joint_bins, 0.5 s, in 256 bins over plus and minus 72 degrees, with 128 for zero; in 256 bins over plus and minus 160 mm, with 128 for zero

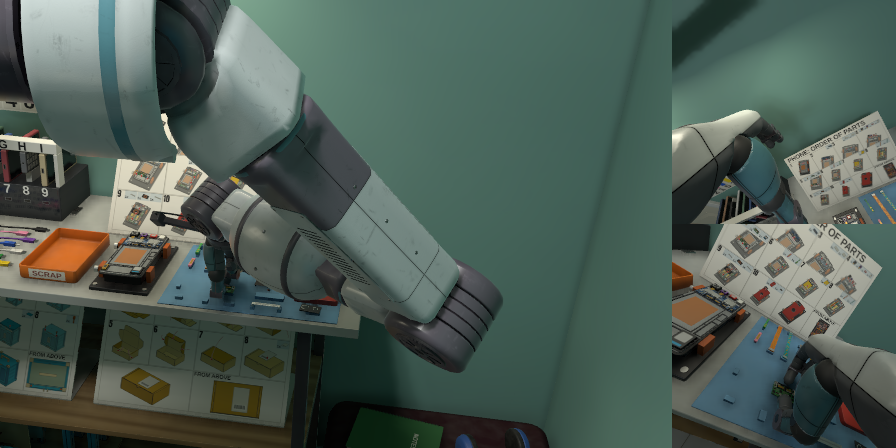R joints 26 44 -47 117 7 -75 65, 547 -194 8, 0 -1 -100, 99 -17 0, 9, tips 24 37 133, 26 79 135, 9 54 93. L joints 89 23 -55 101 47 -105 58, 726 -4 509, 0 0 -100, -100 0 0, 119, tips 22 14 152, 30 -130 154, 6 -130 154. Torso joints 552. Camera -634 -375 707, 91 -1 -42, 2 -100 7

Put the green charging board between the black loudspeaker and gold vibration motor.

128 128 128 128 128 128 128 5 128 133 128 128 124 128 128 128 128 128 128 128 128 128 128 128 255 128 128 128 128 128 128 128 128 128 128
